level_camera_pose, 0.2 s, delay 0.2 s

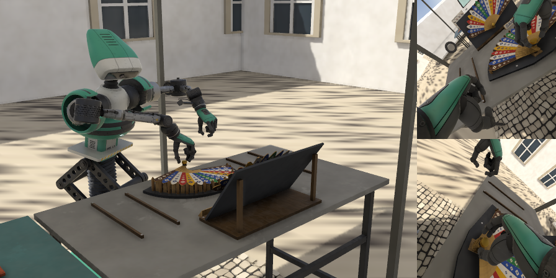R -118 673 1989, -1 100 0, 82 1 57, 33, tips 15 23 124, 24 71 125, 6 71 125, -10 40 66, -21 39 60. L -20 637 2222, 0 100 0, -65 0 76, 17, tips 17 -24 107, 17 -69 108, 7 -43 74, -10 -40 66, -21 -39 60. Base. Camera 757, 0 28 96, 100 1 0
R470668747499600500582501557033t500500500i500500500m500500500r500500500l500500500 L495659805500600500435500576017t500500500i500500500m500500500r500500500l500500500 B500500500

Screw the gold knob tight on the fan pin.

R471668747499600500525500597032i500499500m500499500
